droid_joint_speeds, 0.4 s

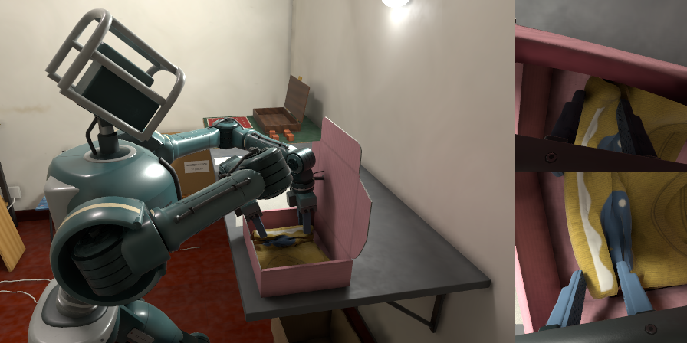R joints 107 -18 -108 89 -94 73 -73, 374 163 64, 37 0 -93, 1 -100 1, 36. L joints 88 38 -91 95 84 -85 58, 504 164 62, 9 0 -100, 2 -100 0, 36. Torso joints 311. Base. Camera 188 -783 666, 17 90 -40, 98 -18 0

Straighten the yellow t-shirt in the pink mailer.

[0.13, 0.10, 0.13, 0.12, 0.09, 0.09, -0.01, 0.71, 0.10, -0.01, 0.08, 0.01, 0.09, -0.13, 0.01, 0.72, 0.000, 0.000, 0.000, 0.000]
